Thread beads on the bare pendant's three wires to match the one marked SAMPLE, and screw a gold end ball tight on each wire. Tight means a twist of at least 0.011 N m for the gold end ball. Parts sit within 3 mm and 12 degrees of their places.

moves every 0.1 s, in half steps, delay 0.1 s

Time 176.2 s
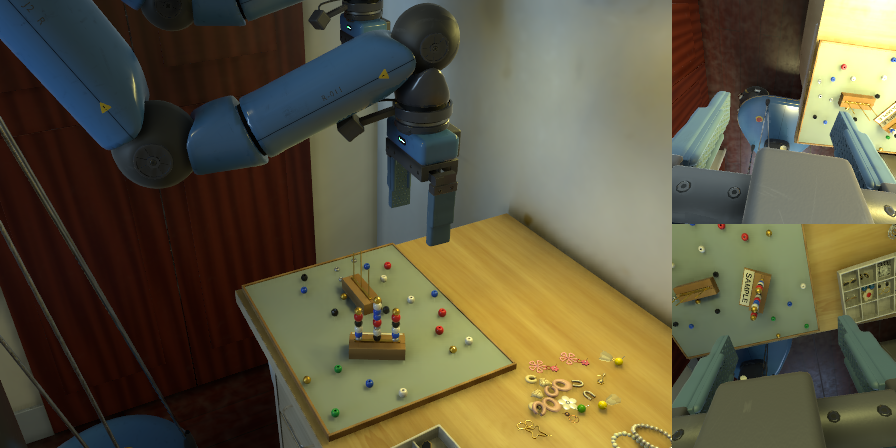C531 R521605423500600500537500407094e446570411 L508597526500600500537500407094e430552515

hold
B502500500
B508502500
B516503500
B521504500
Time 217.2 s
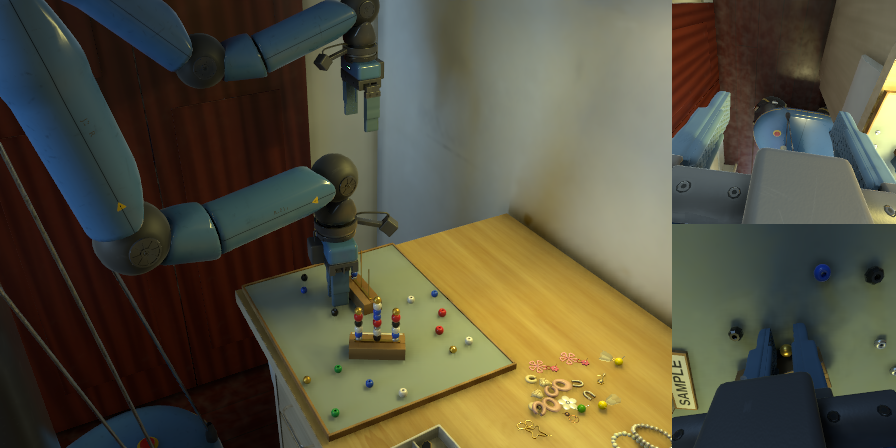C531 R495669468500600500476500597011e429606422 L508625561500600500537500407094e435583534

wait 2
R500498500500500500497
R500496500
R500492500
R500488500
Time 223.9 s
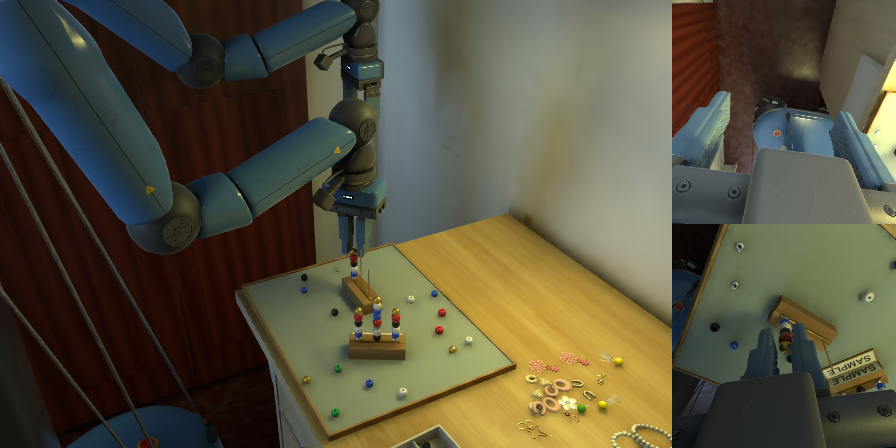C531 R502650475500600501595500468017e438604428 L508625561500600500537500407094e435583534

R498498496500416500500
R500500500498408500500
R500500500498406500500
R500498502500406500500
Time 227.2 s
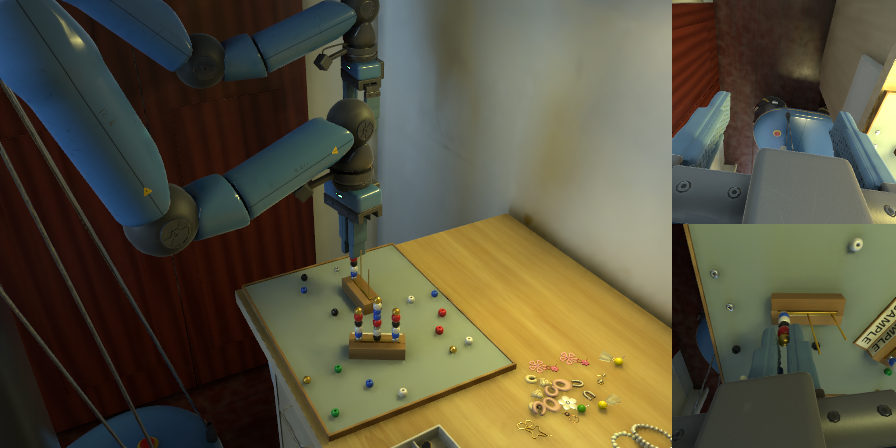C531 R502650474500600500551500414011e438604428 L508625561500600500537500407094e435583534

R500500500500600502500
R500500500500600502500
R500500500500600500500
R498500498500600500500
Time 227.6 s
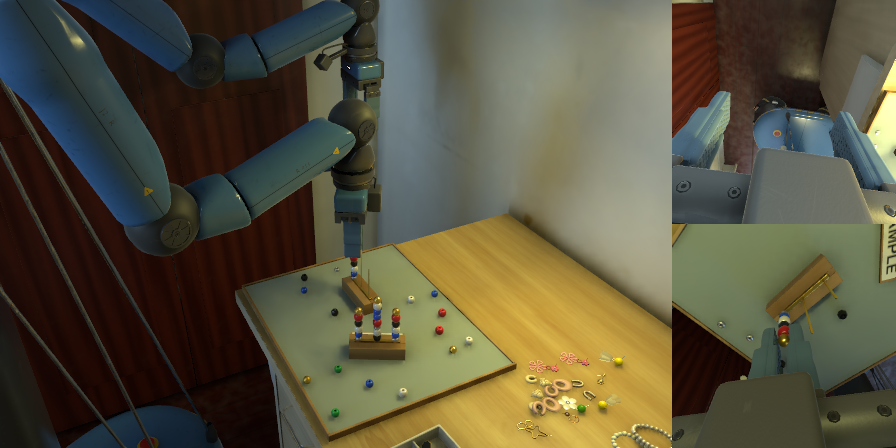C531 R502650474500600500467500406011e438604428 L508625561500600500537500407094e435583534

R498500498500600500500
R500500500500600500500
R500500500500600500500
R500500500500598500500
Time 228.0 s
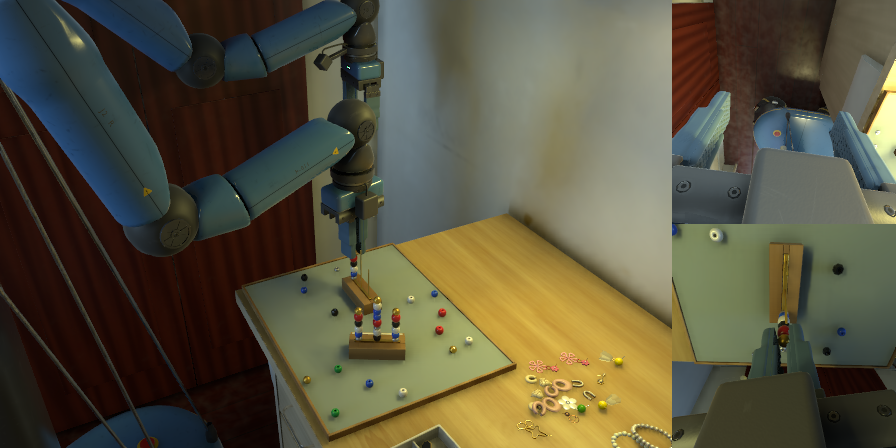C531 R502650474500600500415500447011e438604428 L508625561500600500537500407094e435583534

R500500500500598500500
R500500500500600500500
R500500500500600500500
R500500500500600500500
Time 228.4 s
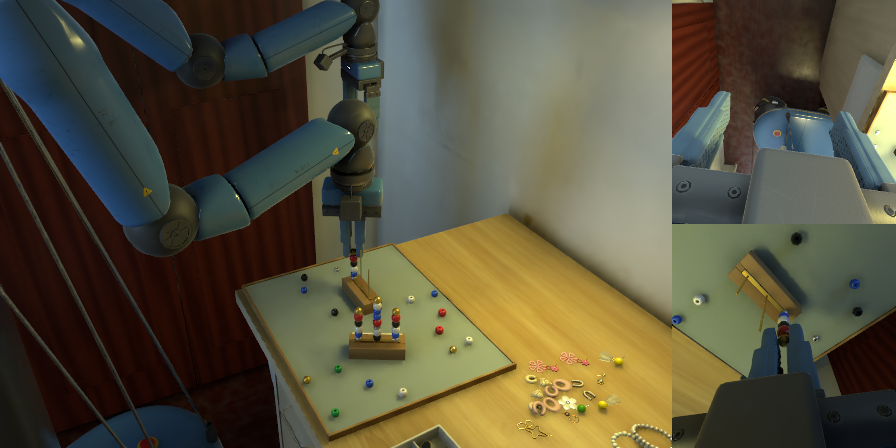C531 R502650474500600500402500520011e438604428 L508625561500600500537500407094e435583534

R500500500500594500506
R500500500500558500500
hold
R500500500498502500500
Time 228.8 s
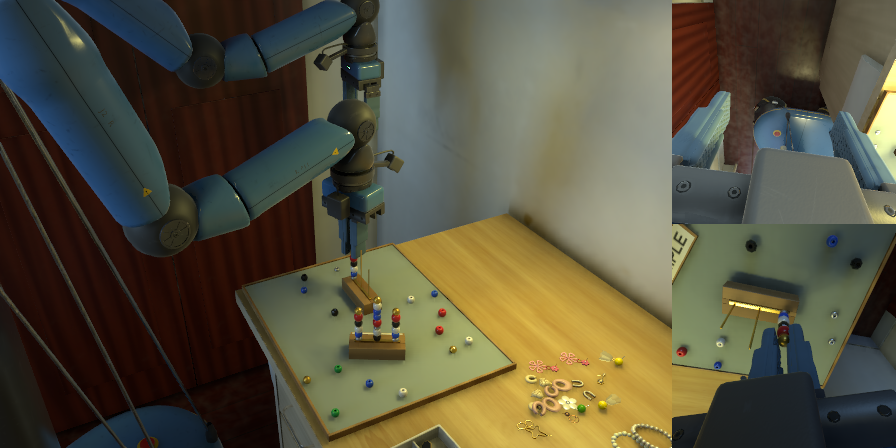C531 R502650474500600501427500568011e438604428 L508625561500600500537500407094e435583534

hold
R498498500500500500500
hold
hold
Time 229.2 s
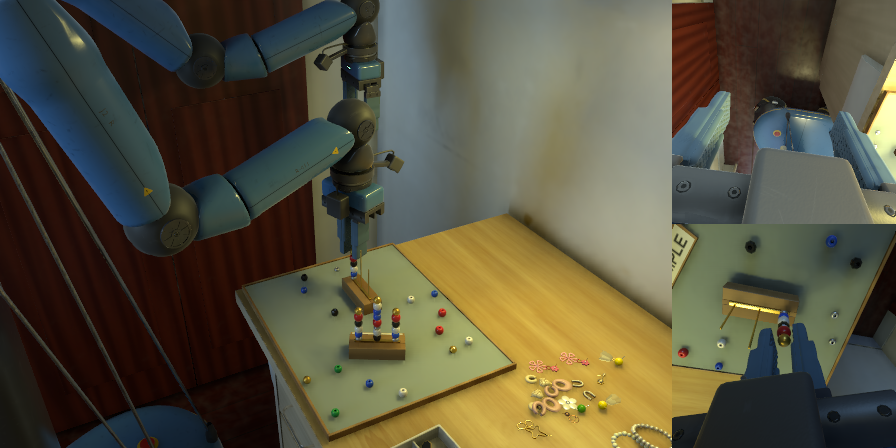C531 R501650474500600500427500568017e438604428 L508625561500600500537500407094e435583534

hold
R500500500500484500500
R500500500500464500500
R500498500500434500500
R500498500500408500500
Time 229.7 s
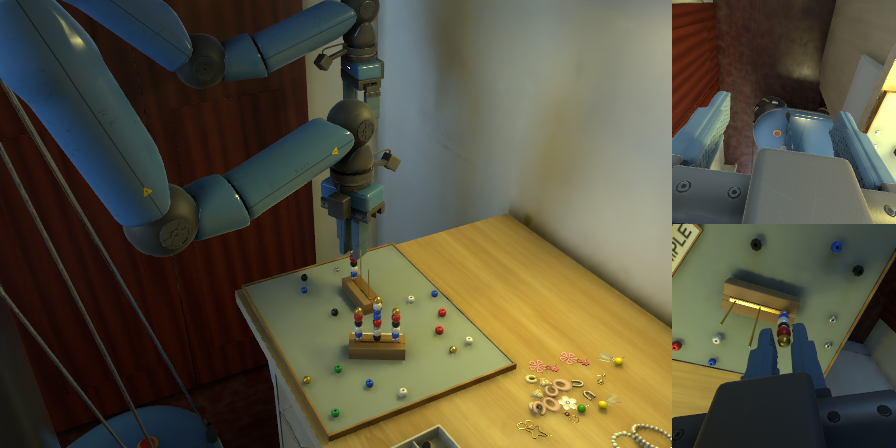C531 R501650474500600500415500552017e438604428 L508625561500600500537500407094e435583534

R500498500500398500500
R500500500500396500500
R500500500502396500500
R500500500500394500500
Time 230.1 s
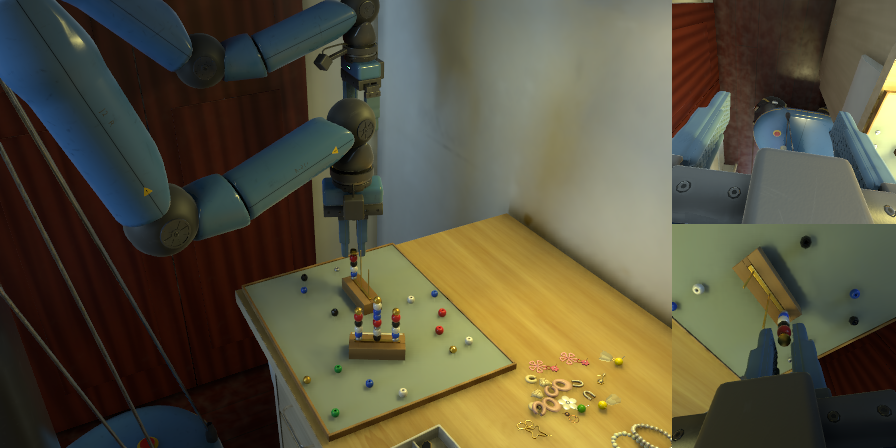C531 R502650474500600500403500477017e438604428 L508625561500600500537500407094e435583534

R500500500500394500500
R500500500500396500500
R500498500500396500500
R498498500500394500500
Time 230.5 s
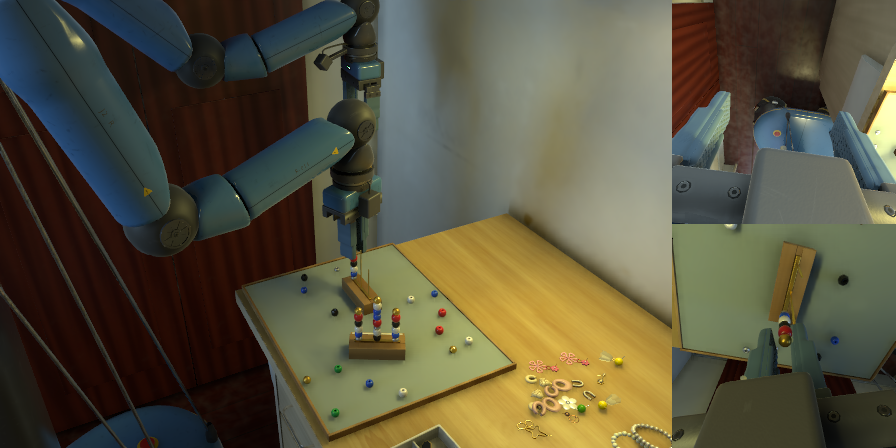C531 R502650474500600500441500419017e438604428 L508625561500600500537500407094e435583534

R500500500500394500500
R500500498500396500500
R500498500500396500500
R498500500500394500500
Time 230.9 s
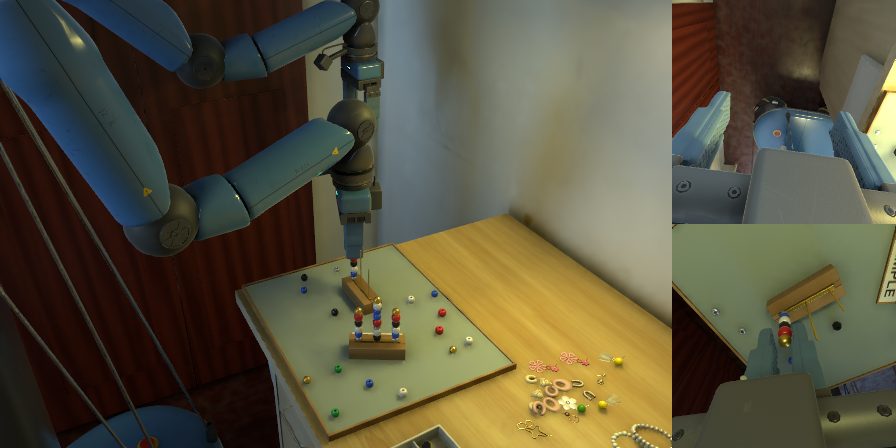C531 R502649474500600500527500404017e438604428 L508625561500600500537500407094e435583534

R500500500500394500500
R500500500500396500500
R500498500500396500500
R500498500500396500500
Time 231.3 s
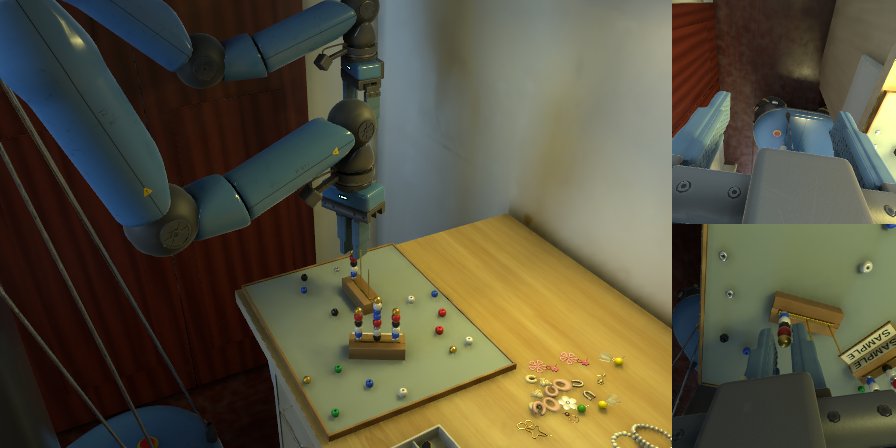C531 R502650474500600500583500445017e438604428 L508625561500600500537500407094e435583534

R500500500500394500500
R498500500500394500500
R500500500500396498500
R500500500500396498500
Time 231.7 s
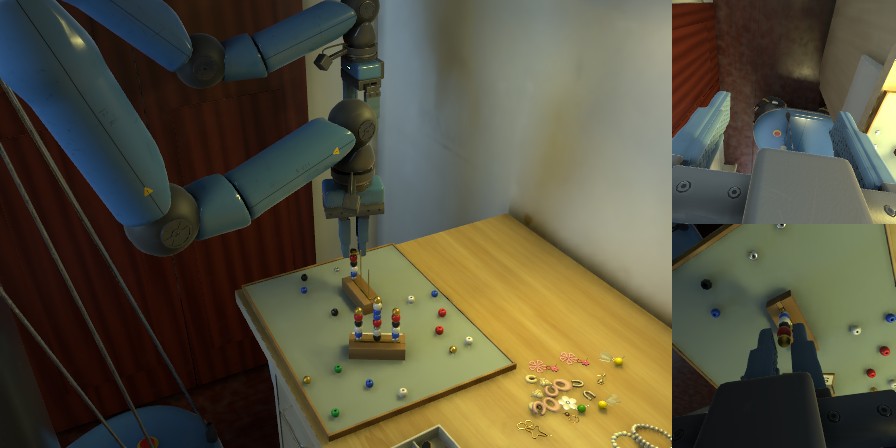C531 R502650474499600500597501523017e438604428 L508625561500600500537500407094e435583534

R498498500500394500500
R498498500500394500500
R500500500500396500500
R500500498500404500500
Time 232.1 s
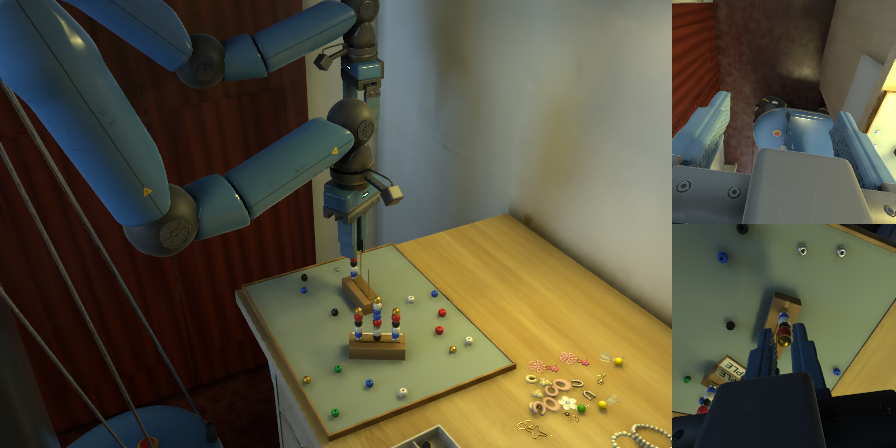C531 R501649474500600500542500591017e438604428 L508625561500600500537500407094e435583534

R500498500500440500500
R500500500500480500500
R500500500
R500500500500500500492
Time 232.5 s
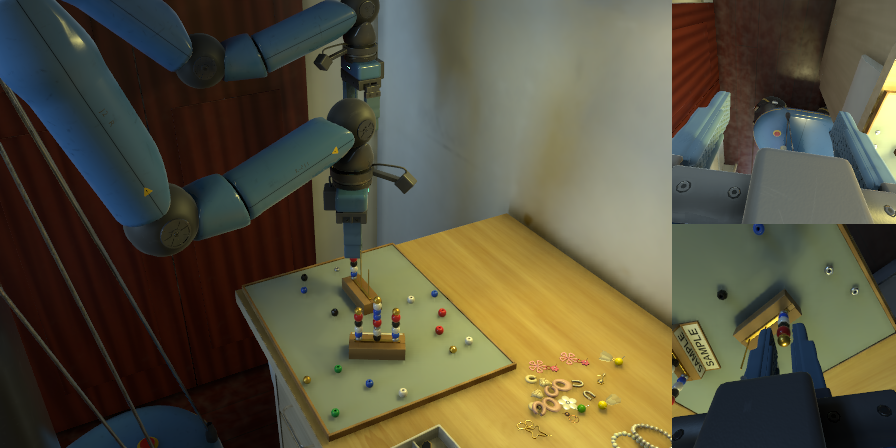C531 R502650474500600500507500600017e438604428 L508625561500600500537500407094e435583534

hold
hold
hold
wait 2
R500498500500542500500
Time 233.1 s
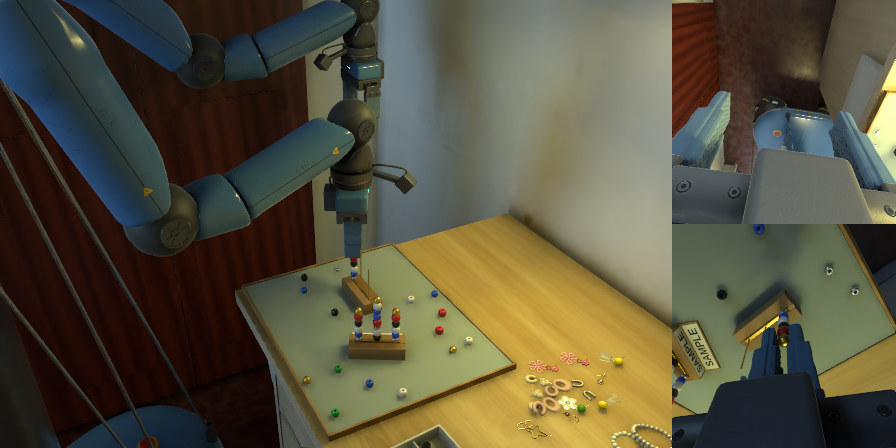C531 R502650474500600500506500600011e438604428 L508625561500600500537500407094e435583534

R500498500500586500500
R500498500500600500500
R500500500500600500500
R498500500500600500500
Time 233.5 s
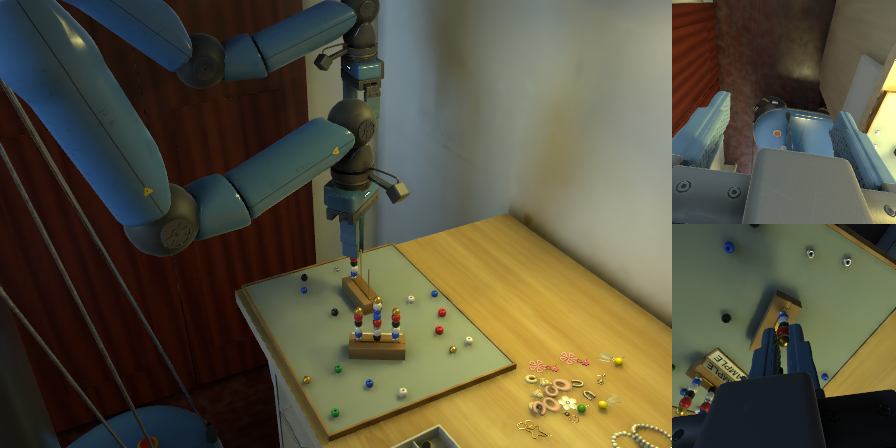C531 R502650474500600500555500584011e438604428 L508625561500600500537500407094e435583534

R498498500500600500500
R500498500500600500500
R500500500500600500500
R500500500500600500500
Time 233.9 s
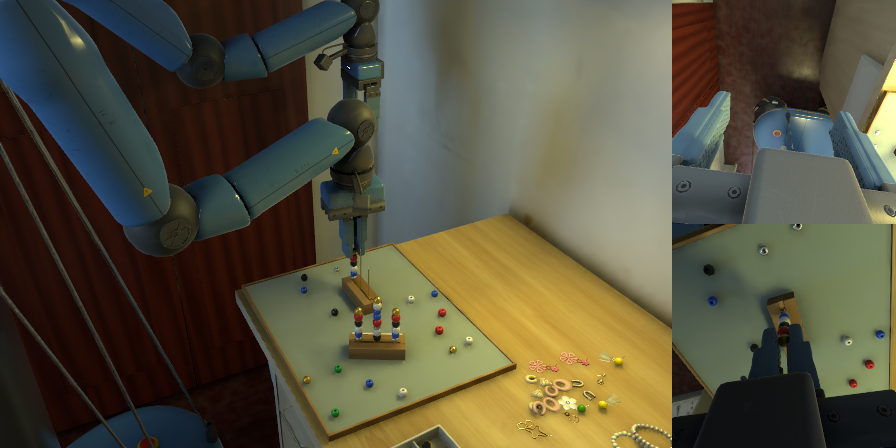C531 R502650474500600500598500522011e438604428 L508625561500600500537500407094e435583534

R500500500500600500500
R500498500500600500500
R498498500500600500500
R500500500500600500500
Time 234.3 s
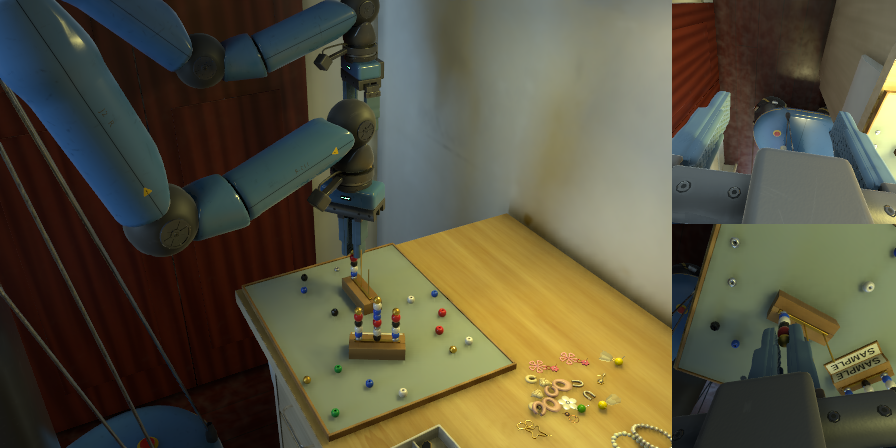C531 R502650474500600500585500447011e438604428 L508625561500600500537500407094e435583534

R500500498500600500500
R500498498500600500500
R498500500500600500500
R500500500500600500500
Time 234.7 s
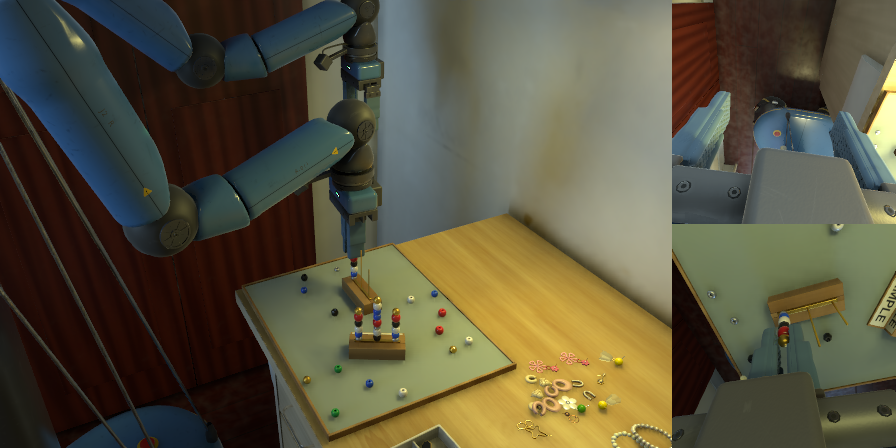C531 R502650474500600500525500403011e438604428 L508625561500600500537500407094e435583534

R500498500500600500500
R500498500502600500500
R500500500502600500500
R498500500500600500500
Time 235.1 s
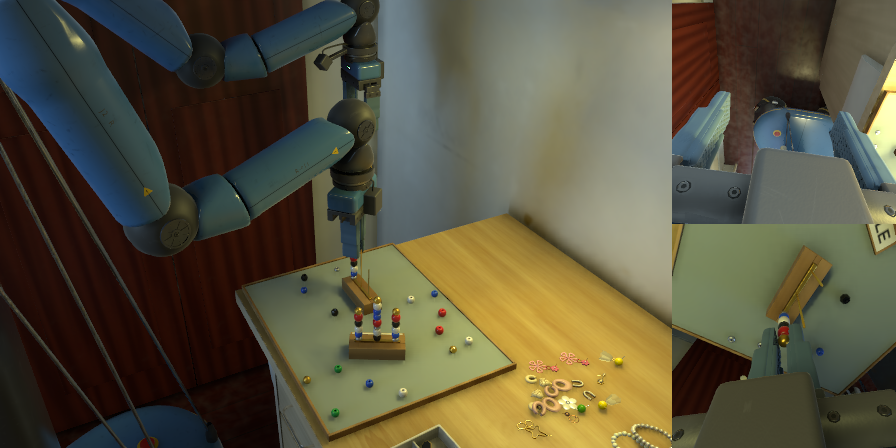C531 R502650474500600500450500413011e438604428 L508625561500600500537500407094e435583534

R498500500500600500500
R500500500500600500500
R500500500500600500500
R500500500500600500500
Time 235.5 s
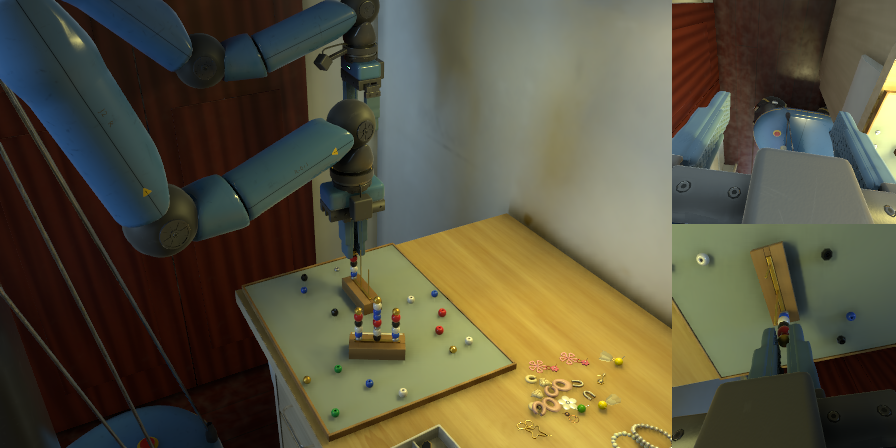C531 R502650474500600500404500473011e438604428 L508625561500600500537500407094e435583534

R500500500500600500500
R500500500500600500500
R500500500500592500506
R500500500500556500500
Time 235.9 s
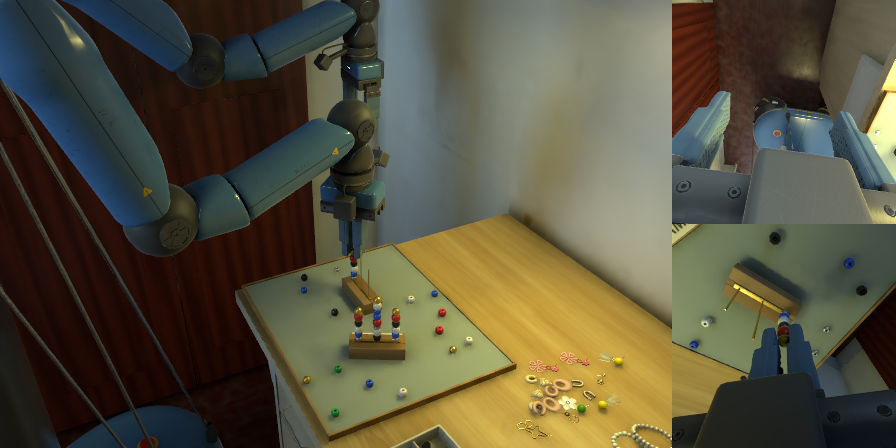C531 R502650474500600500417500555011e438604428 L508625561500600500537500407094e435583534

R500500500500520500500
hold
hold
R498498500
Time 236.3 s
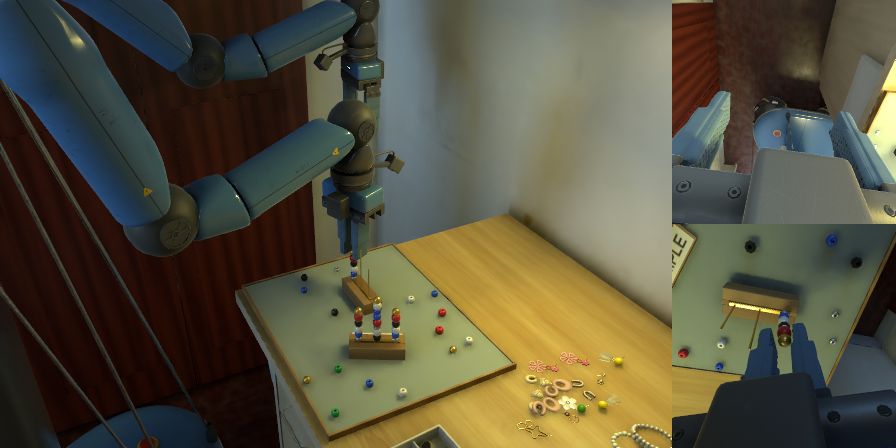C531 R502650474500600500427500569017e438604428 L508625561500600500537500407094e435583534

hold
hold
hold
R500500500500484500500
R500498500500464500500
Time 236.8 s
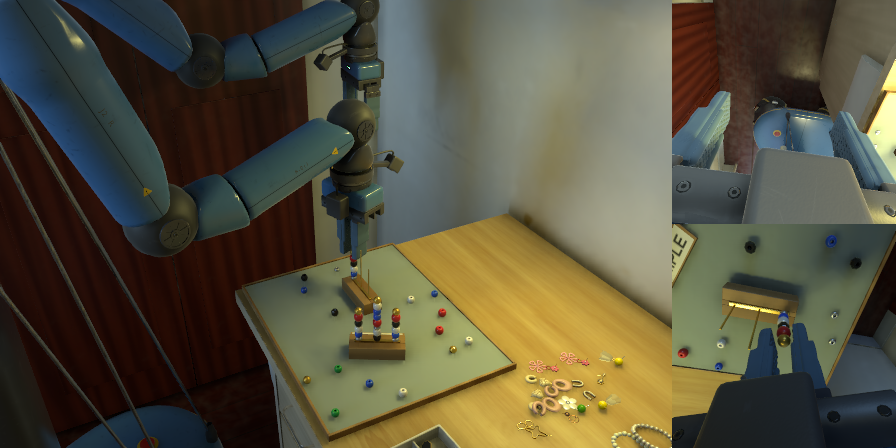C531 R501650474500600500426500567017e438604428 L508625561500600500537500407094e435583534

R500498500500434500500
R500500500500406500500
R500500500500396500500
R500498500500394500500
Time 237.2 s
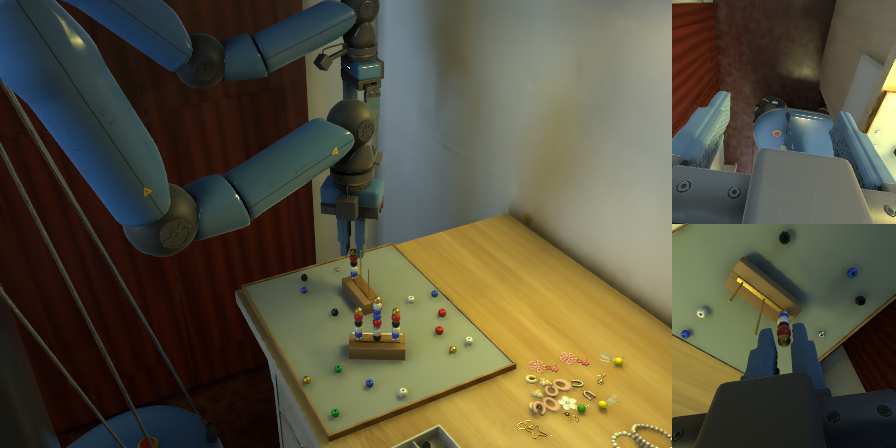C531 R502650474500600500401500516017e438604428 L508625561500600500537500407094e435583534

R500498500500394500500
R500500500500394500500
R500500498500392500500
R500500498500392500500
